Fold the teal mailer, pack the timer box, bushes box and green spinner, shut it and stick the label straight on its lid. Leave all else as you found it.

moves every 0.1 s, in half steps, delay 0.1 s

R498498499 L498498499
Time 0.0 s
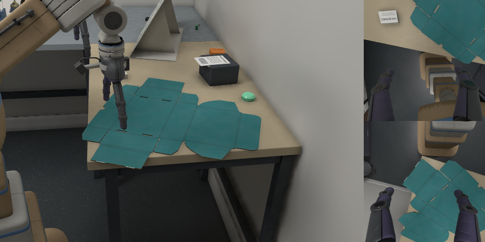C531 R465627469500600500458500591126t500426646i500574647e457544416 L430613542500600500543500410126t500575646i500426647e378535564

B497503494
B490512480
B480524462
B473534448
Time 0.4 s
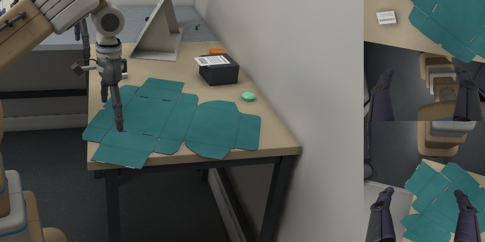C531 R463628467499600500460500592126t500426646i500574647e453544415 L430613541499600500540500409126t500575646i500426647e378535565

B469539440
B470539440
B475532449
B481523463
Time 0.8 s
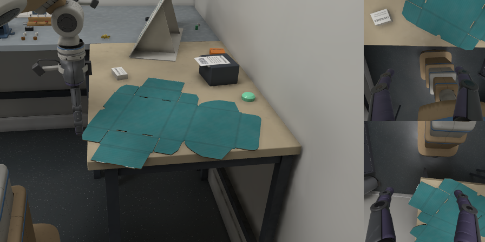C531 R442627460500600500477500597126t500426646i500574647e427544410 L423613539500600500523500403126t500575646i500426647e377535570

B490512481
hold
hold
hold
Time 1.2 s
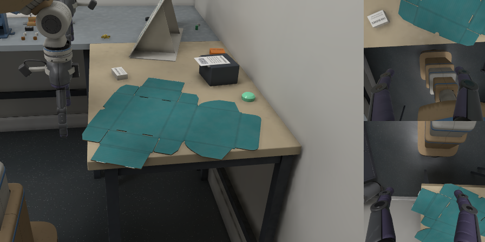C531 R437627459500600500482500598126t500426646i500574647e416544409 L422613538499600500519500402126t500575646i500426647e378535572

hold
hold
hold
hold
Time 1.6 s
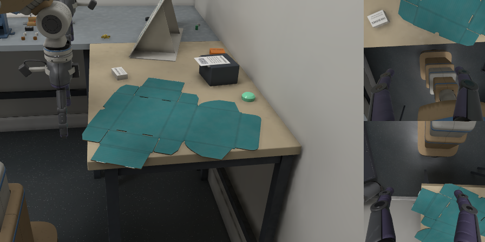C531 R437627459500600500482500598126t500426646i500574647e416544409 L422613538500600500519500402126t500575646i500426647e377535572

R511508497500486494500t500504500i500496500 L519508505495494497500t500496500i500505500
R526518494502470486500t500512500i500488500 L542520513489488493500t500488500i500512500
R543528494503456480500t500512500 L565532521482482489500t500488500i500512500
R551532493502448478500t500510499i500490499 L578536524479480484500t500490500i500511500
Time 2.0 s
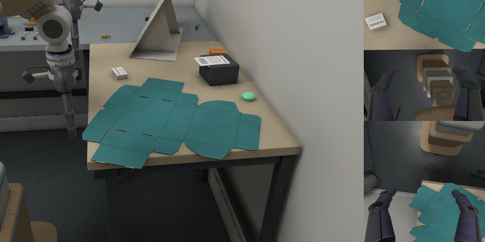C531 R441630458506600501468501595115t500434647i500565647e416545409 L428616540502600495524494403115t500566646i500435647e379538574

R556536492500442475500t500507500i500490500 L584540526477478484500t500493500i500511500
R554536491503442474500t500505500i500489500 L584540526477476484500t500495500i500511500
R554536489503442474500t500505500i500488500e512524470 L584540526479476484500t500495500i500511500
R554536489503442474500t500506500i500489500e510524470 L585540524480476482500t500494500i500511500
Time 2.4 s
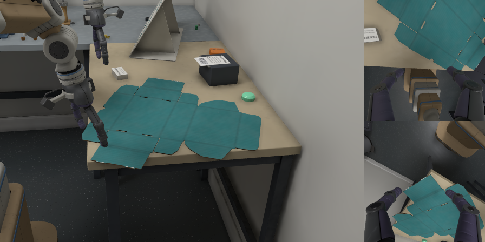C531 R454638457521597508433509574093t500443646i500553647e419549405 L446625545514597480538476411092t500557646i500448647e385548582

R556536490503442474500t500507500i500488500 L585540524478476482500t500493500i500511500
R554536489503444474500t500508500i500488500e517546459 L587540524478476482500t500492500i500511500
R546530491502452476500t500508500i500489500e518554455 L585540524477476484500t500492500i500511500
R537524491503462480500t500508500i500495500e514552460 L587542524477476484500t500492500i500505500
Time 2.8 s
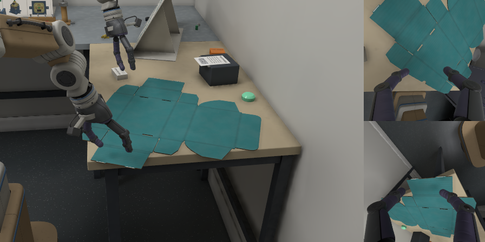C531 R466646455532592520412522542070t500452646i500539647e421555398 L465634550529591470549459423070t500548646i500461647e389559586

R520512495502480490500t500508500i500496500e508532477 L585540524478476482500t500492500i500504500
R505502497501492496500t500508500 L583538523478476482500t500492500
Rt500503500i500493499 L571532522481480485500t500498499i500507499
R498496500t500514497i500477494 L554526516485484488500t500487497i500523494
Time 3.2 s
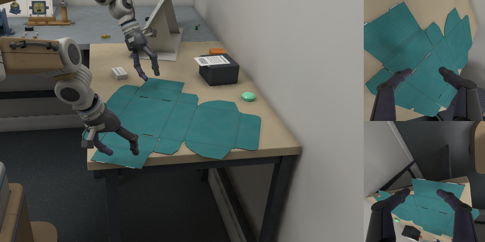C531 R470649455535590526408527530057t500461646i500534647e423562392 L481642554542583463555444437057t500539646i500466647e395573587

Rt500504499i500495499 L529514507t500496499i500505499
Rt500501500i500507501 L510502501497496495500t500498501i500494501
Ri500513503 L499496498
hold
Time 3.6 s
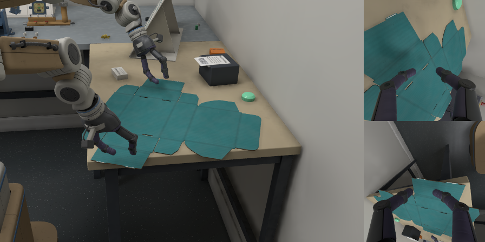C531 R470649455535590526409527530045t500467645i500528646e423562392 L489646557549578461556437446045t500533646i500472646e397580584

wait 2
Li500499500
R496496501 L496496499
L494494499
R496496501
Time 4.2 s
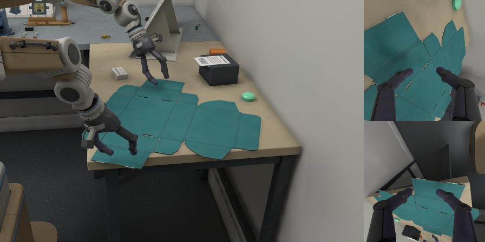C531 R470649455535590526409527530050t500466646i500533647e423562392 L489646557549578461556437446050t500534646i500467646e397580585

hold
hold
hold
B503500500
B511500500
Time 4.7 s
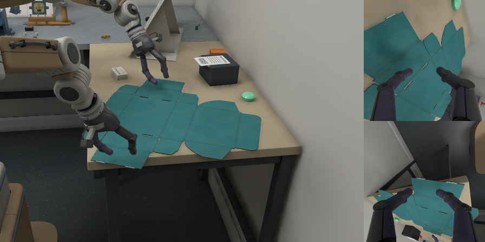C531 R470648455535590526409527530050t500466646i500533647e423562392 L489646557549578461556437446050t500534646i500467646e397579585

B520500500
L500500500 B527500500
B533500500
B537501500
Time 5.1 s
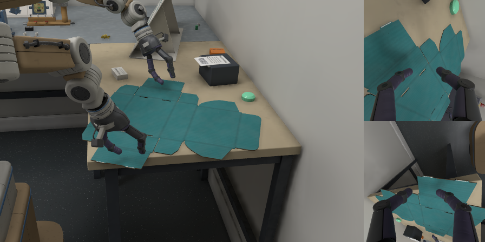C531 R477649456535590526409527530050t500466646i500533647e430562393 L496646558549578461556437446050t500534646i500467646e404580586

B537501500
B535500500
B531500500
B524500500
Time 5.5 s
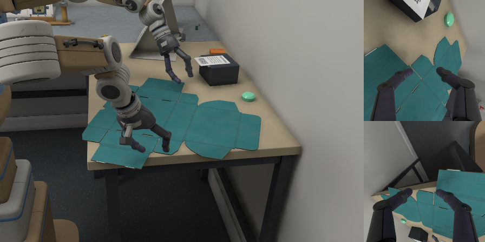C531 R492648459535590526409527530050t500466646i500533647e445562396 L511646561549578461556437446050t500534646i500467646e419579590

B515500500
hold
hold
R496496499
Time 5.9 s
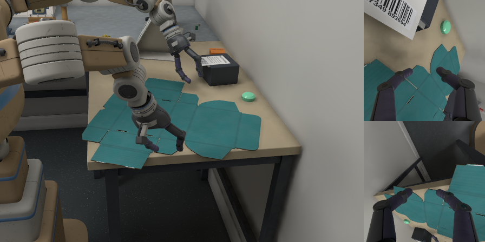C531 R499648460535590526409527530050t500466646i500533647e451562397 L518645562549578461556437446050t500534646i500467646e425579591

hold
hold
hold
hold
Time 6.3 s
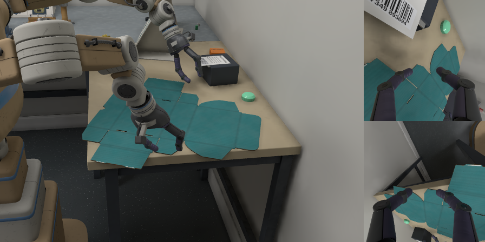C531 R498648460535590526409527530050t500466646i500533647e451562397 L517645562549578461556437446050t500534646i500467646e425579591

R498500500 L496500499
R502516500 L500514500
R504534501 L502528500
R498536501 L498530501
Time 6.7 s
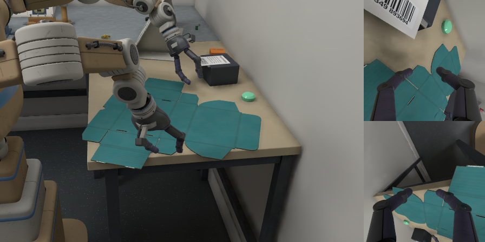C531 R499651460535590526409527530050t500466646i500533647e452563398 L518648562549578461556437446050t500534646i500467646e426580590

R487524501 L490524498
R477512502 L480512491
R476504504 L473506483
R483500504 L476500481
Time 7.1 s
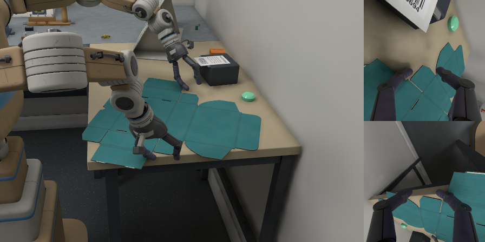C531 R496656461535590526409527530050t500466646i500533647e453566398 L516653561549578461556437446050t500534646i500467646e425583592

R492498500 L480498480
R497498489500498500500 L483496477
R499498479i500503500 L484496473500498500500
R497496470500498500500e494518467 L483496469500496500500
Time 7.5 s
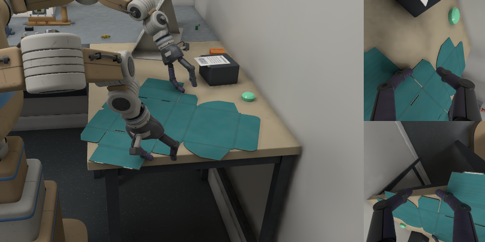C531 R495656460535590526408528529050t500466646i500532647e453566397 L512653557549578461556437446050t500534646i500467646e423582595

R494496467500496500500 L480496466
R491498469500496500500 L475498467498496500500
R489498472500494500500 L470498472498494500500
R487498478500492500500 L459498481500492500500
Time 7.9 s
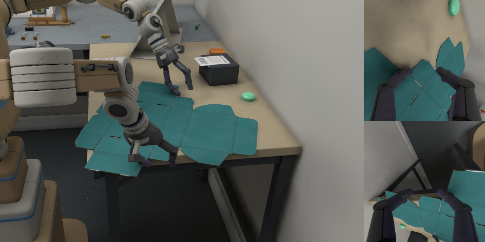C531 R494656453535590527408527527051t500466646i500533646e451569390 L508653550551577462557437448050t500534646i500467646e422582596

R487498484500488500500 L449498491500490500500
R490496491500486500500 L437498496500486500500
R490496498500484500500 L432498501500484500500
R489496503500482500500 L427498504500482500500
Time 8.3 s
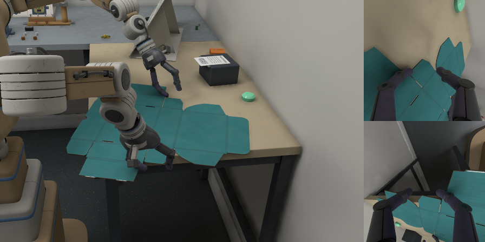C531 R492656450532590530406527518051t500466646i500533646e449569385 L498653548554577467562437453050t500534646i500467646e418581602

R488498505500482498500 L425498503500482502500
R488498507500482498500 L424498505500482502500
R485498509500482500500 L424498505500482502500e477488519
R485496511500480500500 L423498503500482500500
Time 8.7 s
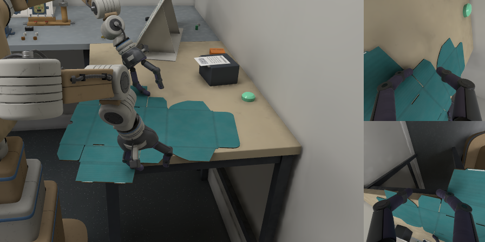C531 R490656452528590534404528506051t500466646i500533646e448570383 L482653549558577475567437462049t500534646i500468646e411580609

R487496511500482500500 L423498501500482500500i500498501
R487496509500484500500 L434498501500486500500
R488498507500488500500 L448498501500488502500
R493498504 L467500500
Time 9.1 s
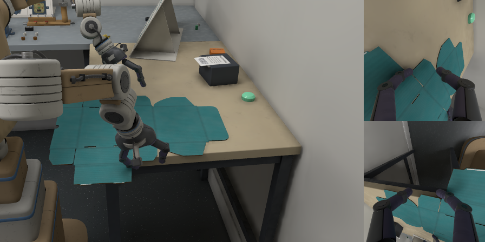C531 R487656454524590537404528494051t500466646i500533646e448570383 L468652550561577481571436470050t500534646i500468647e408578612

R495494503500496500500 L484496500i500498500
R499476506 L499478504
R499456512500504502500e499472512 L508458508498496501500
R476458531500526508500e506460534 L514460510481486510500
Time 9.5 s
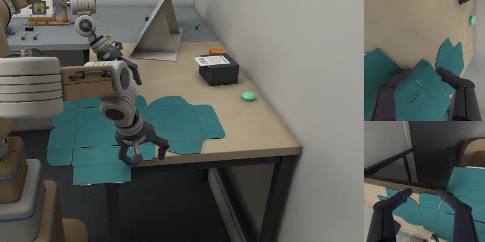C531 R487654455523590538404528491051t500466646i500533646e448569383 L465651550561577482572437471050t500534646i500467647e408576612

R448472551498548516500e517462562 L516474510464474520500i500501500
R429486566495560519500e525464589 L516488510452468525500
R424490571495562519500 L514494508450466526500
R424498571496564522500 L513496507450466526500
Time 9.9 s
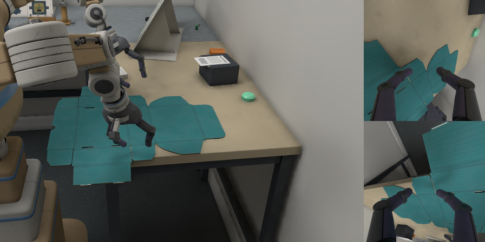C531 R476648466524593528404517524051t500466646i500533646e450561394 L469646553554580473583445503050t500534646i500467647e403575615

R426504570496564522500 L513494507450466524500
R428510570496564522500 L515496506450466524500
R431512567497562520500 L513498505450466524500
R439512559499554518500 L514498503450466524500
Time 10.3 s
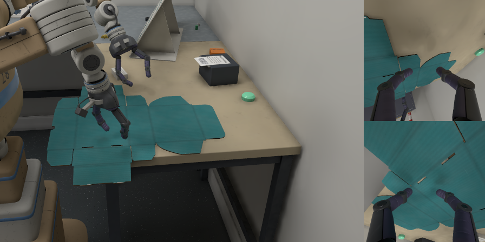C531 R461650481519597515423505564051t500466646i500533646e453557419 L472645554548576457586469541050t500534646i500467647e398580619

R453510546500542515500 L514496503450466524500
R474506522500524508500e494504538 L514496503450468524500e485524509
R488500507 L514496503448466526500
L512496503448466526500
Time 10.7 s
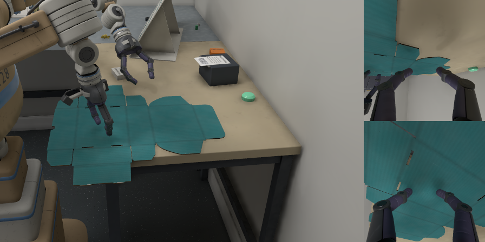C531 R453652489515598510441501581051t500466646i500533646e452559434 L475645555547568444577499564050t500534646i500467647e395586622

L512498503450466524500
L513498505450466524500
L513498505450466524500
L512498503450466526500
